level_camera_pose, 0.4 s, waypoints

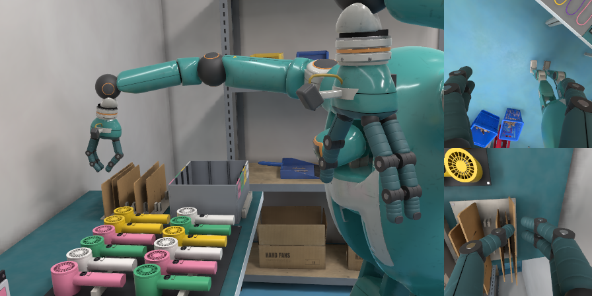R -365 342 1315, -17 98 4, -97 -18 14, 9, tips 0 -14 146, 12 12 147, -12 13 147. L 156 181 531, 0 100 0, -34 0 94, 126, tips 0 75 145, 12 -74 147, -12 -74 147. Base. Camera 497, -1 23 97, 100 5 0
R409585579483598504403482514009t500500500i500500500m500500500 L539545383500600500466500594126t500500500i500500500m500500500 B500500500

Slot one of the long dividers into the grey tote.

R408598578482598504403482517009t500499500 L540545382500600500466500594126
